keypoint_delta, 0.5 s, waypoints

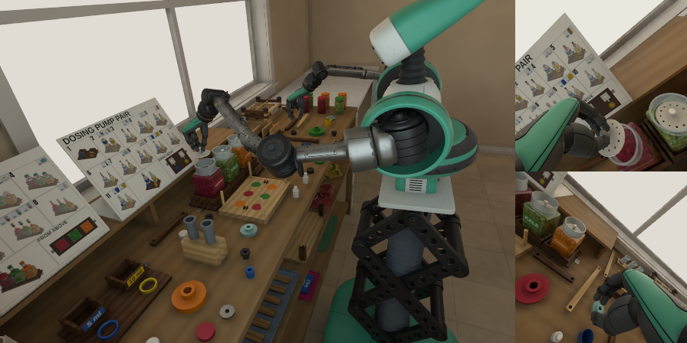R 125 461 1304, 0 100 1, -91 0 41, 16, tips 14 31 125, 23 62 125, 7 63 125, -10 40 66, -21 39 60. L -255 443 1019, 0 100 0, 91 0 -41, 3, tips 15 -39 125, 24 -58 126, 6 -58 125, -10 -42 58, -22 -41 53. Base. Camera 670, -5 48 87, 99 10 0

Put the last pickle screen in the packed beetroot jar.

R500500500504500498496500502t500500500r500500500l500500500 L500537491506500515514500511t501492498i499504498m500503498r500500500l501500500 B500500500
